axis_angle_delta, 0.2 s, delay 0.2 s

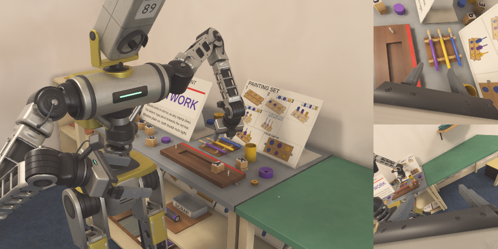R 388 -172 1141, 10 92 -38, 97 -18 -18, 110. L -19 523 905, -55 26 -79, 41 91 2, 60. Base. Camera 1064 -587 1579, -71 60 -37, 64 77 0

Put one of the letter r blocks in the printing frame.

right position: 0.0 0.0 0.0
left position: -1.6 3.3 0.2; rotation: 0.83 0.04 -0.56 9.3
base: 0.0 0.0 0.0
